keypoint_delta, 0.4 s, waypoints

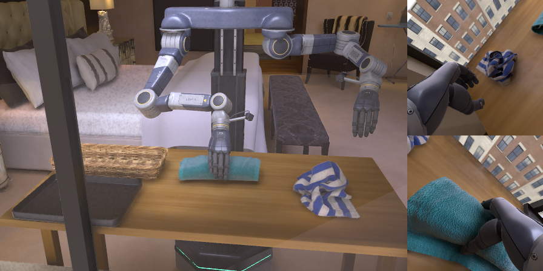R 67 589 1179, 0 100 0, -7 0 -100, 90, tips 15 -5 125, 20 104 124, 4 96 126, -12 98 121, -28 106 101. L 512 445 1167, -3 99 -14, 47 13 87, 36, tips 15 -21 124, 21 -72 125, 4 -72 125, -13 -72 121, -27 -74 109. Base. Camera 617, 0 36 93, 100 1 0

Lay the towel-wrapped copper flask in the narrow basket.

R489440501497500483500501517t501535501i500478504m501491500r500494501l500500500 L500500501502500503498498495t500500500i500500500m500499500r500500500l500500500 B500500500
